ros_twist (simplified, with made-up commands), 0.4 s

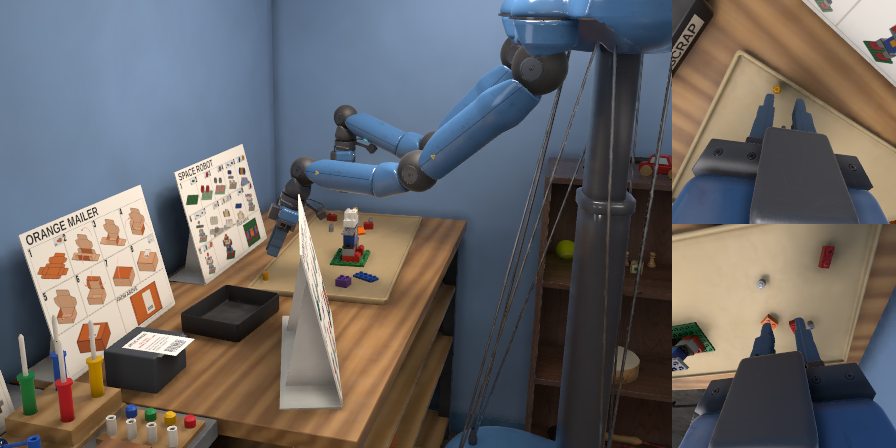R 580 -455 145, 0 0 -100, -2 -100 0, 30. L 702 21 87, 37 12 -92, 30 -95 -1, 27. Base. Camera 251 1839 706, 15 -95 -28, -99 -16 0

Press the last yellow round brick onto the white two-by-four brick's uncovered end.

right_twist: {linear: {x: 0.000, y: 0.000, z: 0.000}, angular: {x: 0.00, y: 0.00, z: 0.00}}
right_gripper: {position: 0.030}
left_twist: {linear: {x: 0.050, y: 0.052, z: -0.043}, angular: {x: 0.02, y: -0.09, z: -0.32}}
left_gripper: {position: 0.027}
cmd_vel: {linear: {x: 0.000, y: 0.000}, angular: {z: 0.000}}
